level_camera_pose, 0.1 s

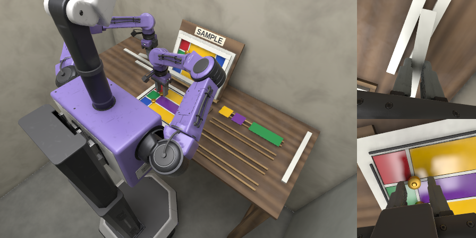R -81 773 789, 0 100 0, 77 0 -64, 38. L -158 749 1056, 0 100 1, 43 -1 90, 19. Base. Camera 819, 0 79 62, 100 0 0
R480693447500600500577500436038 L461687514500600501543499590019 B500500500

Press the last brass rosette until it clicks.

R483694444500600500577500436038 L455687502500600500520500598000
